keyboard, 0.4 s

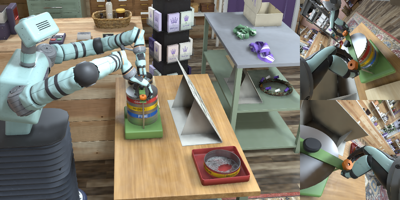R -40 843 1463, 0 100 0, 97 0 -22, 36, tips 12 15 104, 18 64 105, 4 63 105. L -54 842 1659, 0 100 0, -31 0 95, 36, tips 13 -15 105, 18 -63 105, 3 -64 105. Base. Camera 1847, 0 51 86, 100 1 0

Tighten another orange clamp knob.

R> a1 f1 w1 q41 L> q41
